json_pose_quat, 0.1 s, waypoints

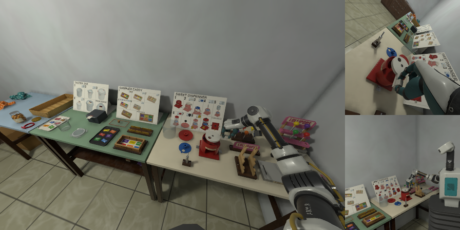R 482 -491 158, 14 -5 -99, 57 82 4, 7, tips 19 30 125, 22 59 126, 6 45 63, -10 43 56, -22 42 51. Base. Camera 89 -30 681, 78 -22 -59, -27 -96 0
{"arm": {"position": [0.482, -0.491, 0.158], "rotation": [0.074, 0.299, 0.952, -0.001], "gripper": 0.007, "thumb": [0.019, 0.030, 0.125], "index": [0.022, 0.059, 0.126], "middle": [0.006, 0.045, 0.063], "ring": [-0.010, 0.043, 0.056], "little": [-0.022, 0.042, 0.051]}, "base": [0.000, 0.000, 0.000]}

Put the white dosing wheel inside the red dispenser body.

{"arm": {"position": [0.482, -0.491, 0.152], "rotation": [0.074, 0.299, 0.951, 0.000], "gripper": 0.000, "thumb": [0.023, 0.051, 0.118], "index": [0.020, 0.037, 0.115], "ring": [-0.011, 0.043, 0.056], "little": [-0.021, 0.041, 0.052]}}
